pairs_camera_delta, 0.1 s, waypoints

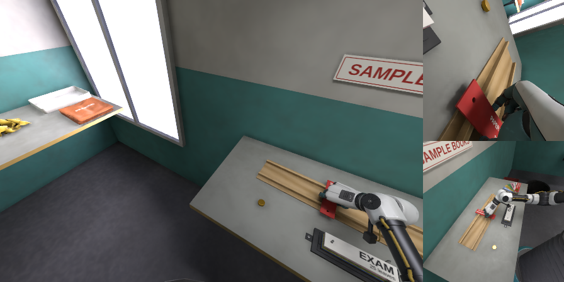R 490 242 692, 30 38 87, -80 -40 45, 29, tips 15 15 124, 15 75 125, 6 44 69, -10 40 61, -21 40 55. Base. Camera 662, 0 -77 -64

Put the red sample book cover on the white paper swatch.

position x=+0 y=-10 z=-9 rotation rx=+0.0 ry=+0.2 rz=+0.0 grip=-14 thumb thumb_x=+1 thumb_y=+18 thumb_z=-3 index index_x=+2 index_y=-17 index_z=-3 middle middle_x=+0 middle_y=+0 middle_z=-3 ring ring_x=+0 ring_y=+0 ring_z=-2 little little_x=+0 little_y=+0 little_z=-2 | base forward=+0 left=+0 turn_left=+0.0
